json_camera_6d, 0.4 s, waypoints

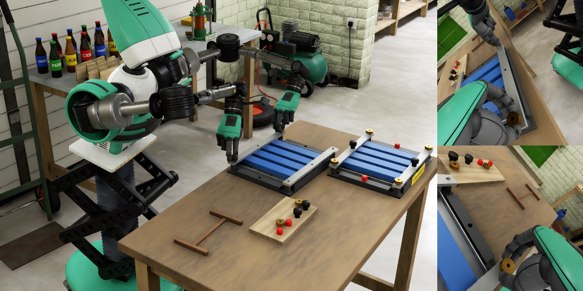R 51 34 1866, 0 89 45, -22 44 -87, 18, tips 15 29 124, 24 62 125, 6 63 125, -10 43 56, -22 42 51. L 230 -67 2063, 0 89 45, 53 -38 75, 18, tips 16 -31 124, 24 -64 125, 6 -64 125, -10 -43 55, -22 -42 51. Base. Camera 940, 0 -89 -45
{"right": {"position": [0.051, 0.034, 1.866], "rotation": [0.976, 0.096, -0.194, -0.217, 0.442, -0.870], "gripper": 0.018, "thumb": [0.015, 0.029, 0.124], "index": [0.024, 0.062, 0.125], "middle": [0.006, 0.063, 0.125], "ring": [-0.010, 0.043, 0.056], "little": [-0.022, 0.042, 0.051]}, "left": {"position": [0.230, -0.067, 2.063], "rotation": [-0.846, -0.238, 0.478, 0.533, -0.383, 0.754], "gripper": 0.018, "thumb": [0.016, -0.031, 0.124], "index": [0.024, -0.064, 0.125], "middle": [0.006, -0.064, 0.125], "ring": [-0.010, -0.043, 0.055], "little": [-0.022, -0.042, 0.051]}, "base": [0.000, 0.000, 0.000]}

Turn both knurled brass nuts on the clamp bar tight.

{"right": {"position": [0.050, 0.033, 1.866], "rotation": [0.958, 0.127, -0.256, -0.286, 0.431, -0.856], "gripper": 0.025, "thumb": [0.015, 0.026, 0.124], "index": [0.024, 0.066, 0.125], "middle": [0.006, 0.068, 0.125], "ring": [-0.010, 0.043, 0.055], "little": [-0.021, 0.041, 0.051]}, "left": {"position": [0.229, -0.067, 2.063], "rotation": [-0.808, -0.264, 0.528, 0.590, -0.368, 0.719], "gripper": 0.025, "thumb": [0.015, -0.027, 0.124], "index": [0.023, -0.068, 0.125], "middle": [0.006, -0.068, 0.125], "ring": [-0.011, -0.044, 0.055], "little": [-0.021, -0.042, 0.051]}, "base": [0.000, 0.000, 0.000]}
